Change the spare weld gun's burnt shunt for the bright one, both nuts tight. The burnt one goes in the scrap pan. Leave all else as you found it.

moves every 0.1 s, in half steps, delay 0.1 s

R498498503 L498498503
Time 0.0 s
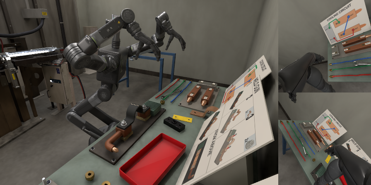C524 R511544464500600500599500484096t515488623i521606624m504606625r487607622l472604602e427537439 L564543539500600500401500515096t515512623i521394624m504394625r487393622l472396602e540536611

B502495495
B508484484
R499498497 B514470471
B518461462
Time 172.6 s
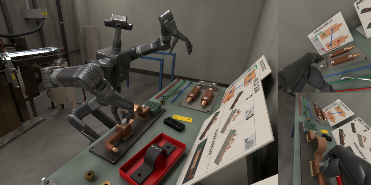C524 R484589381501600500596499528005t515532624i516562626m506544575r490540566l478539559e405556421 L564543503500600500404500528096t515512623i521394624m504394625r487393622l472396602e550537576

Rt501511497m500500497l501500497
Ri502488496m500500497r500500497
R499498502499532502500m500500497r500500497l501500498
R499498502501578503500m500500497l500500498
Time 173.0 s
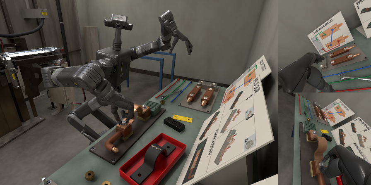C524 R484590381501600500596499527004t516533624i516560625m506544571r490540562l479539556e405556421 L564543503500600500404500528096t515512623i521394624m504394625r487393622l472396602e550537576

R496496502500604500500m500500497r500500497l500500498
R496496502498606499500m500500497l500500498
R496498502498600499500m500500497r500501497l500501498e474436538
R499498502498598499500
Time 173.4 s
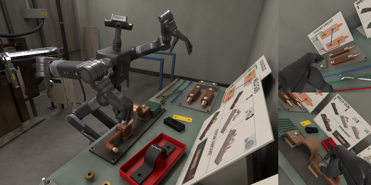C524 R484590381499600500593501463004t514533624i516560625m506544567r490540559l479539553e396548428 L564543503500600500404500528096t515512623i521394624m504394625r487393622l472396602e550537576

R499498502498596499500m500500497l500501499
R498498503500598500500t503511497r499501499l500501499
R499498502500598500500
R499498502500604500500m500501499r500501499l500501499e555474476
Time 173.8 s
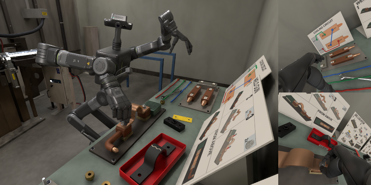C524 R484590381500600500552500415004t515533624i516560625m506544564r490541557l478541552e397535432 L564543503500600500404500528096t515512623i521394624m504394625r487393622l472396602e550537576

R499498502500612500500
R499496502500618500500
R499496502500622500500r500501499e597508448
R499496502499624502500
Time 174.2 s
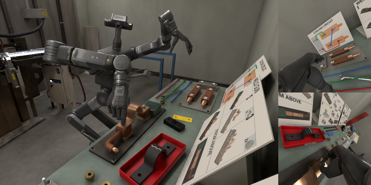C524 R484590381500600501480501402004t515533624i516560625m506545563r490542556l478542551e410532426 L564543503500600500404500528096t515512623i521394624m504394625r487393622l472396602e550537576

R496498502499622502500e605492469
R496498502500620500500e612448500
R496496502500620500500e625412527
R500496504500612500500t502508497i501494498e626418537
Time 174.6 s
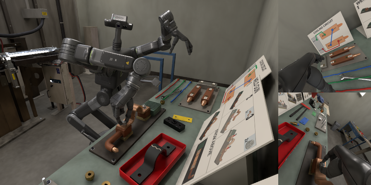C524 R484590381500600500415500447005t515532625i516559625m506545563r490543556l478542551e430529420 L564543503500600500404500528096t515512623i521394624m504394625r487393622l472396602e550537576

R501496503500574500500t500503499i500498499
R499496502501536498500t500499500i500501500e540486511
R499496502501510498500i500501500
Rt501498500i500501500
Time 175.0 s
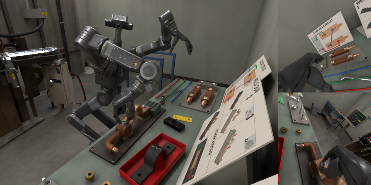C524 R484590381499600500401500488007t515531624i516561625m506545563r490543556l478542551e446519425 L564543502500600500404500528096t515512623i521394624m504394625r487393622l472396602e550537576

Rt500498500i499502500
R499496502498490499500t500496500i499504500
R499496502498450499500i500503500
R496496502500408500500t500498500i500502500m500500502r500499502l500499501
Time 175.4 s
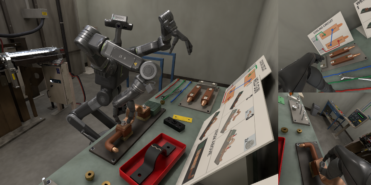C524 R484590381500600500401500484012t515528624i515564625m506545563r490543556l478542551e447518425 L564543503500600500404500528096t515512623i521394624m504394625r487393622l472396602e550537576

R498496503500382500500i500501500m500499506r500497503l501497503
R498496503500376500500t500501500m500499504r500498506l501498505e394502514
R501498503500374500500m500498505r500499504l500499503
R500498504500376500500m500499504r500500503l500500502e386518523
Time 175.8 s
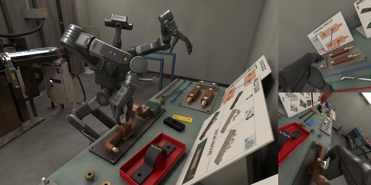C524 R484589381500600500440500420013t515527624i516566625m506544568r490540561l479539555e431517427 L564543503500600500404500528096t515512623i521394624m504394625r487393622l472396602e550537576

R500500504500376500500i499500500m500499504r500500502l500500502
R498496503498380499500r500500502
R498496503498388499500m500500502r500500502l501500502
R499496502500396500500r500500502
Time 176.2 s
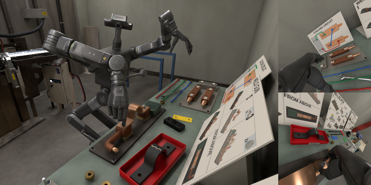C524 R484590382500600500527500404012t515527624i515566625m506542572r490540564l479539557e405524433 L564543503500600500404500528096t515512623i521394624m504394625r487393622l472396602e550537576

R499496502500402500500m500501502r500500502l500500502
R498496499500406500500e453580489
R498496499498408499500l500500501e462612474
R499498502500406500500
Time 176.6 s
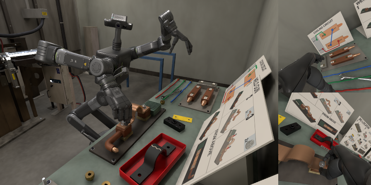C524 R484589381500600500574500432012t515527624i515566625m506543574r490540566l478539559e397533434 L564543503500600500404500528096t515512623i521394624m504394625r487393622l472396602e550537576

R501498503500402500500
R501496503500396500500t500505500i501495500
R501496503498386499500
R501498503498400499500t500505500i501495500
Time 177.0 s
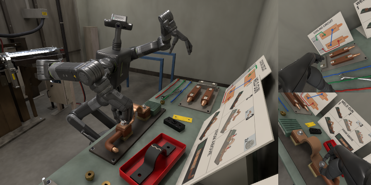C524 R484590381500600501600500492008t515530625i515564626m506543574r490540566l479539559e397550427 L564543503500600500404500528096t515512623i521394624m504394625r487393622l472396602e550537576

R501498503498440499500t500505500i500499500
Rt500501499i500498499
R498496503t500506498i500494498m500500499l500500499
Rt500509497i501490497m500500497r500500497l501500498
